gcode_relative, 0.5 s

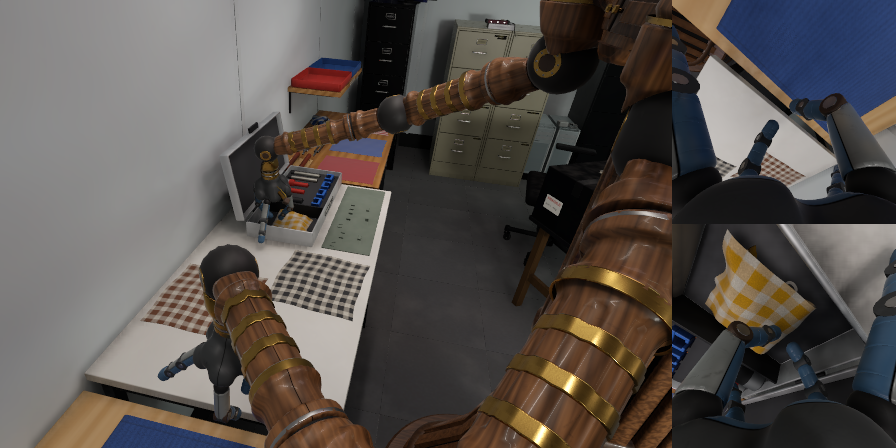R 794 -512 872, 0 -21 -98, 100 0 -1, 19, tips 0 -19 179, 146 0 157, 0 19 179, -137 0 165. L 583 284 984, 0 1 -100, 1 100 1, 30, tips 0 25 179, 146 0 158, 0 -25 179, -146 0 158. Base. Camera 363 699 1640, 14 -84 -53, -98 -20 6

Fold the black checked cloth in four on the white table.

T1 G91 G1 X0.2 Y1.1 Z11.6 A0.0 B0.0 C0.0 S29.1
T1 M100 (thumb) 0.0 -6.1 0.0
T1 M100 (middle) 0.1 5.1 0.0
T1 M100 (ring) -2.7 0.0 -1.5
T2 G91 G1 X0.0 Y0.0 Z0.0 A0.0 B0.0 C0.0 S29.7
